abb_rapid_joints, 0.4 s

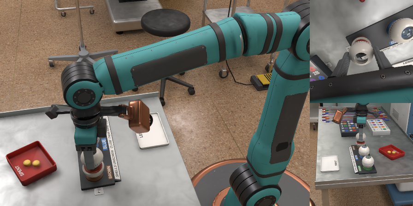R joints 19 -6 107 0 79 -166, 565 -169 949, 0 0 -100, -53 -85 0, 57. Camera 807 457 1655, -45 -64 -63, -82 57 1
MoveAbsJ [18.5,-6.0,107.2,0.0,78.8,-166.3], vmax, fine, tool0;
g_MoveTo 56.7;

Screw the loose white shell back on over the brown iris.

MoveAbsJ [18.5,-6.0,107.6,0.0,78.3,-166.2], vmax, fine, tool0;
g_MoveTo 48.2;
